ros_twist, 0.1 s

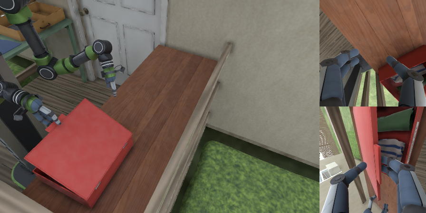R 429 -16 261, 67 12 -73, -73 -5 -68, 27, tips 0 -23 145, 12 22 147, -12 22 147. L 441 339 181, 0 0 -100, 81 -58 0, 63, tips 0 41 146, 12 -40 147, -12 -40 147. Base. Camera 1065 -295 973, -31 61 -73, 87 49 4

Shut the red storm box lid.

right_twist: {linear: {x: -0.059, y: -0.005, z: -0.174}, angular: {x: -0.01, y: -0.06, z: -0.02}}
right_gripper: {position: 0.025}
right_thumb: {thumb_x: 0.000, thumb_y: 0.027, thumb_z: -0.007}
right_index: {index_x: 0.000, index_y: -0.017, index_z: -0.001}
right_middle: {middle_x: 0.000, middle_y: -0.018, middle_z: -0.004}
left_twist: {linear: {x: 0.000, y: 0.000, z: 0.000}, angular: {x: 0.00, y: 0.00, z: 0.00}}
left_gripper: {position: 0.063}
left_thumb: {thumb_x: 0.000, thumb_y: 0.000, thumb_z: 0.000}
left_index: {index_x: 0.000, index_y: 0.000, index_z: 0.000}
left_middle: {middle_x: 0.000, middle_y: 0.000, middle_z: 0.000}
cmd_vel: {linear: {x: 0.000, y: 0.000}, angular: {z: 0.00}}
